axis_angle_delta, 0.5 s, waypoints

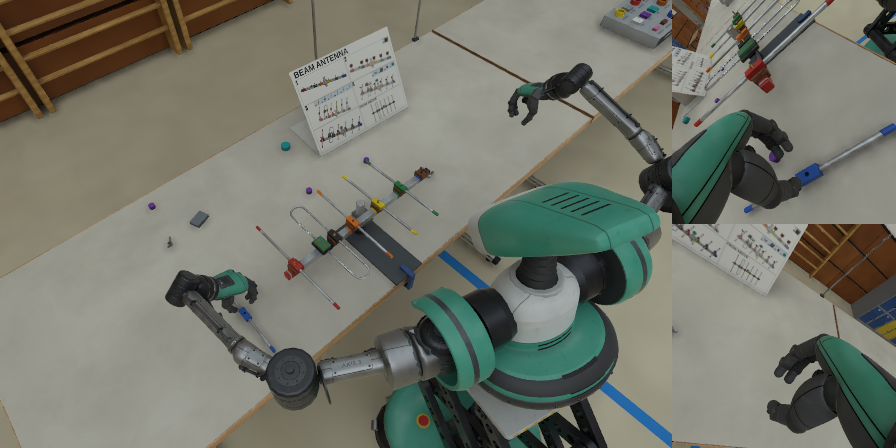R 579 -405 239, 0 0 -100, 100 1 0, 28, tips 15 25 124, 24 68 125, 6 69 125, -10 40 66, -21 39 59. L 468 540 72, 1 0 -100, -25 97 0, 31, tips 15 -24 125, 23 -71 125, 6 -70 126, -10 -40 66, -21 -39 60. Base. Camera -127 542 1157, 53 -25 -81, -45 -89 -2

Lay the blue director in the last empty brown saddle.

right position: 0.0 0.0 0.0; rotation: 0.88 -0.04 0.47 0.4; gripper: 2.9; thumb: 0.0 0.0 0.0; index: 0.0 0.0 0.0; middle: 0.0 0.0 0.0; ring: 0.0 0.0 0.0; little: 0.0 0.0 0.0
left position: 0.2 0.4 -4.8; gripper: 2.7; thumb: 0.0 -0.4 -0.1; index: 0.0 0.1 0.0; middle: 0.0 0.2 -0.1; ring: 0.0 0.0 -0.1; little: 0.0 0.0 0.0
base: 0.0 0.0 0.0
